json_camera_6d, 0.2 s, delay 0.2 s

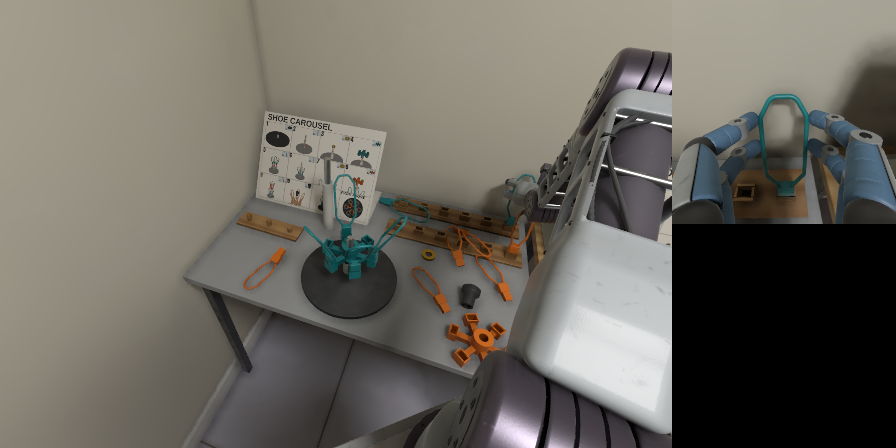R 569 -104 964, 32 -26 91, 93 25 -25, 54, tips 18 -35 146, 18 35 147, -18 35 146, -18 -35 147. Base. Head -19 44. Camera 698, 0 -72 -69
{"arm": {"position": [0.569, -0.104, 0.964], "rotation": [0.160, -0.933, -0.322, 0.935, 0.248, -0.254], "gripper": 0.054, "thumb": [0.018, -0.035, 0.146], "index": [0.018, 0.035, 0.147], "middle": [-0.018, 0.035, 0.146], "ring": [-0.018, -0.035, 0.147]}, "base": [0.000, 0.000, 0.000], "head": [-0.330, 0.768]}

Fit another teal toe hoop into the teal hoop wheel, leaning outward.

{"arm": {"position": [0.540, -0.131, 0.928], "rotation": [0.130, -0.943, -0.306, 0.952, 0.205, -0.228], "gripper": 0.039, "thumb": [0.018, -0.032, 0.146], "index": [0.018, 0.031, 0.146], "middle": [-0.018, 0.030, 0.146], "ring": [-0.018, -0.030, 0.146]}, "base": [0.000, 0.000, 0.000], "head": [-0.331, 0.768]}
